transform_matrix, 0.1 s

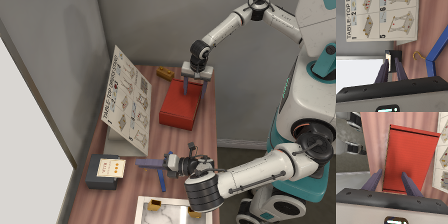R 493 -108 93, 2 0 -100, 99 15 2, 70. L 552 316 87, 94 18 -29, -23 -28 -93, 22. Base. Camera 238 754 1066, 26 -57 -78, -91 -41 0
right matrix: -0.153 0.988 0.017 0.493 0.988 0.153 -0.001 -0.108 -0.003 0.016 -1.000 0.093; gripper: 0.070
left matrix: 0.252 -0.232 0.940 0.552 -0.942 -0.281 0.183 0.316 0.222 -0.931 -0.289 0.087; gripper: 0.022
base: 0.000 0.000 0.000

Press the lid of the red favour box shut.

right matrix: -0.152 0.988 0.004 0.492 0.988 0.152 -0.004 -0.108 -0.004 0.003 -1.000 0.089
left matrix: 0.191 -0.233 0.953 0.564 -0.976 -0.153 0.158 0.339 0.109 -0.960 -0.257 0.083
